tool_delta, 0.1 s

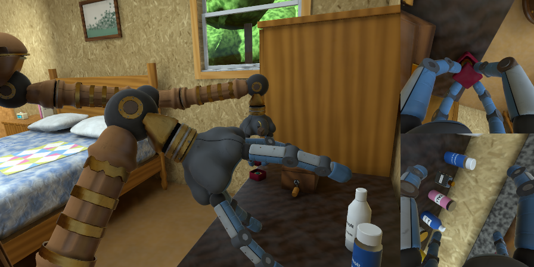R 124 235 397, 84 54 -9, 40 -71 -57, 195, tips 0 -110 179, 109 0 179, 0 109 179, -109 0 179. L 194 398 1001, 0 100 0, -76 0 -65, 43, tips 0 32 178, 31 1 177, 0 -31 178, -31 0 178. Camera 473, -2 27 96, 100 7 0

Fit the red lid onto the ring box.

R500500500t500500500i500500500m500500500r500500500 L504504520500500500485t500489495i486500493m500515493r515500494
